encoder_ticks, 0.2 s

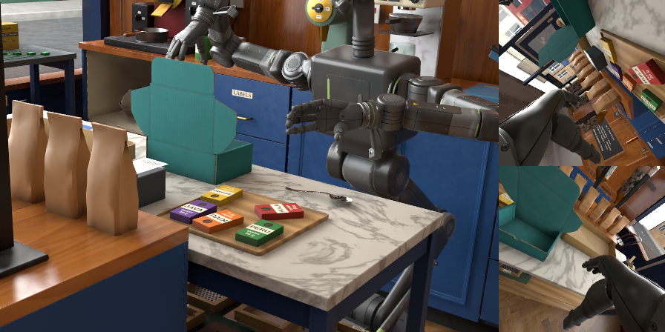R joints 43 92 10 120 96 -95 31, 364 -397 224, 0 0 -100, 100 0 0, 96, tips 15 -12 123, 21 106 124, 4 106 125, -13 107 122, -28 104 102. L joints 94 75 -82 129 14 -32 -10, 565 249 197, 97 25 -6, -25 97 1, 96, tips 15 12 123, 21 -106 124, 4 -106 125, -13 -107 122, -28 -104 102. Torso joints 189. Base. Camera 1787 1219 603, -69 -66 -30, -70 71 5
2537,3096,2162,3418,3136,966,2401,96,15,-12,123,21,106,124,4,106,125,-13,107,122,-28,104,102,3121,2902,1118,3519,2202,1681,1929,96,15,12,123,21,-106,124,4,-106,125,-13,-107,122,-28,-104,102,189,0,0,2048

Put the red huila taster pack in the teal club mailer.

2538,3094,2163,3419,3135,963,2401,96,15,-12,123,21,106,124,4,106,125,-13,107,122,-28,104,102,3120,2903,1118,3520,2200,1681,1930,96,15,12,123,21,-106,124,4,-106,125,-13,-107,122,-28,-104,102,189,20,3,1990
